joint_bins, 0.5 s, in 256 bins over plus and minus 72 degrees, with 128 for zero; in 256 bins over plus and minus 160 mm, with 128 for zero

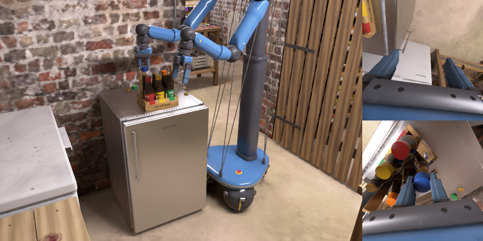R joints -10 43 64 -1 -107 138, 662 -118 1087, 0 -1 -100, 78 -63 1, 32. L joints 0 28 94 0 -109 0, 621 215 1109, 23 0 -97, 0 100 0, 94. Torso joints 831. Base. Camera 1426 1537 1626, -47 -77 -44, -85 53 -1

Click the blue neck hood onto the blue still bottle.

128 130 122 128 131 129 63 128 128 127 128 128 128 255 128 128 128 128
